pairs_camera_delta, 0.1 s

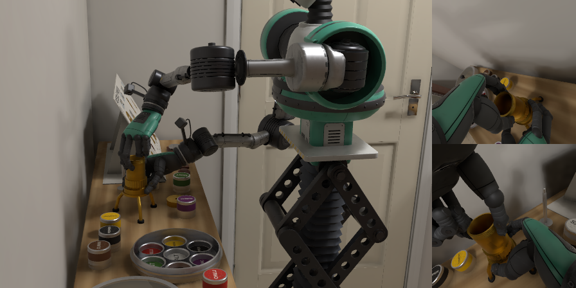R -209 115 1511, -45 74 -50, -83 -13 55, 59, tips 15 10 124, 24 82 125, 6 87 125, -10 43 56, -22 41 51. L -209 47 1484, -1 96 29, 51 -25 82, 42, tips 14 -18 124, 23 -75 125, 6 -74 125, -10 -40 62, -21 -39 56. Base. Camera 633, 2 -96 -30

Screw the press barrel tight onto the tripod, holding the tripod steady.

R: position x=+0 y=+0 z=+0 rotation rx=+0.1 ry=-0.2 rz=+0.2 grip=-15 thumb thumb_x=+0 thumb_y=+36 thumb_z=-8 index index_x=-2 index_y=-19 index_z=-3 middle middle_x=+0 middle_y=-19 middle_z=-4 ring ring_x=+0 ring_y=+0 ring_z=+0 little little_x=+0 little_y=+0 little_z=+0 | L: position x=+0 y=+0 z=+1 rotation rx=-0.5 ry=+26.7 rz=+8.3 grip=-15 thumb thumb_x=+3 thumb_y=-22 thumb_z=-5 index index_x=-1 index_y=+14 index_z=-2 middle middle_x=+0 middle_y=+12 middle_z=-3 ring ring_x=+0 ring_y=+0 ring_z=-3 little little_x=+0 little_y=+0 little_z=-2 | base forward=+0 left=+0 turn_left=+0.0
